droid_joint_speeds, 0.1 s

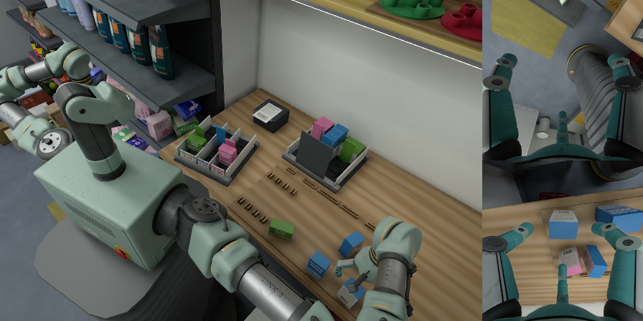R joints 65 114 -74 114 -112 95 114, 206 -589 123, 0 0 -100, 79 62 0, 99, tips 0 -58 147, 50 29 147, -49 28 146. L joints 110 89 -87 136 -122 133 -48, 272 399 205, 0 0 -100, 68 -74 0, 142, tips 0 82 147, 71 -41 147, -71 -41 147. Torso joints 381. Base. Camera -200 -450 929, 57 32 -75, 50 -87 1

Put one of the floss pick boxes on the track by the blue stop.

[0.00, 0.00, 0.00, 0.00, 0.00, 0.00, 0.00, 0.30, 0.000, 0.000, 0.000, 0.000, 0.000, 0.000, 0.000, 0.000, 0.000, 0.00, 0.00, 0.00, 0.00, 0.00, 0.00, 0.00, 0.00, 0.000, 0.000, 0.000, 0.000, 0.000, 0.000, 0.000, 0.000, 0.000, 0.000, 0.000, 0.000, 0.00]
